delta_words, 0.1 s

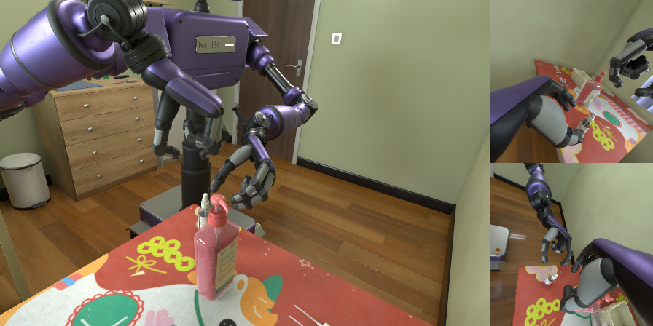R -121 298 652, -7 100 -5, 96 8 28, 25, tips 28 46 196, 29 118 198, 11 76 129, -17 70 115, -37 68 104. L -26 445 739, -62 48 -62, -71 1 71, 75, tips 26 -31 218, 42 -132 219, 11 -133 219, -18 -70 115, -37 -68 104. Camera 553, 2 42 91, 100 -6 0

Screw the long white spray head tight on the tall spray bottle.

done
